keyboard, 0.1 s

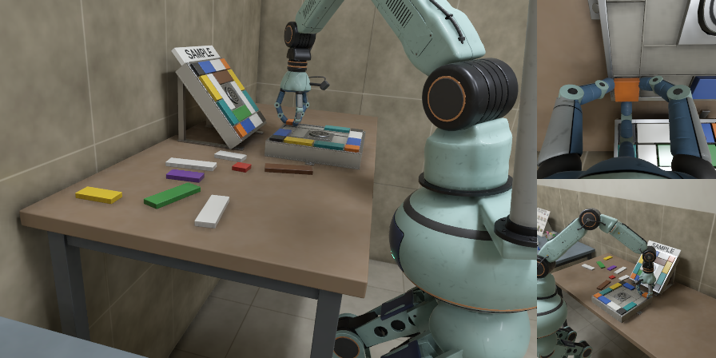R 94 269 1245, 0 100 0, -71 0 -70, 36, tips 0 -27 146, 24 14 147, -20 12 146. Base. Camera 328, 2 36 93, 100 -6 0

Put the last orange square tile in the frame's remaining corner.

> z2 thumb 0 -2 -1 index 3 1 0 middle -3 1 0
